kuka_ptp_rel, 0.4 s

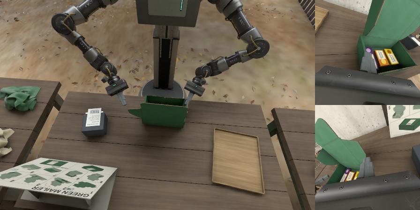R joints 74 46 -123 105 28 -27 -84, 621 -188 965, 79 50 -35, 41 -86 -31, 0. L joints 57 43 -116 112 39 -42 -110, 542 159 900, 81 -40 -44, -37 -92 16, 0. Torso joints 815. Base. Camera 1075 26 1690, -54 -4 -84, -9 100 1

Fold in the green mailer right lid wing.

R: PTP_REL {A1 1.25, A2 -6.26, A3 1.49, A4 -10.74, A5 -4.29, A6 3.83, A7 7.19}
L: PTP_REL {A1 -1.85, A2 -1.20, A3 -0.11, A4 -3.37, A5 0.81, A6 1.99, A7 0.29}
